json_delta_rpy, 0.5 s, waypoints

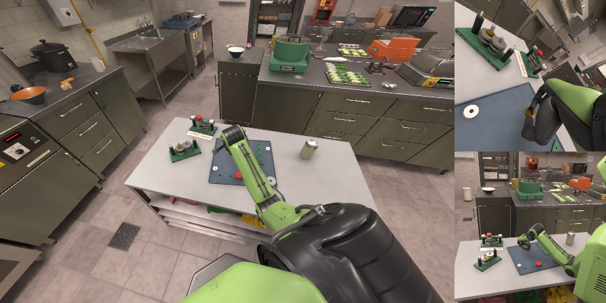R 560 -285 74, -2 -24 -97, 100 -9 0, 9, tips 18 30 106, 18 63 108, 6 44 64, -10 42 57. Head -28 49. Camera 119 -37 633, 58 -31 -75, -48 -88 0

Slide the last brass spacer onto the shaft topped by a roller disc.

{"arm": {"position": {"x": 98.6, "y": 108.8, "z": 22.5}, "rotation": {"roll": 0.3, "pitch": 0.0, "yaw": 21.2}, "grip": 0.00, "thumb": {"thumb_x": -0.2, "thumb_y": 7.5, "thumb_z": -3.9}, "index": {"index_x": 1.1, "index_y": -8.6, "index_z": -3.5}, "middle": {"middle_x": 0.0, "middle_y": 0.5, "middle_z": -0.6}, "ring": {"ring_x": 0.0, "ring_y": 0.9, "ring_z": -0.9}}}
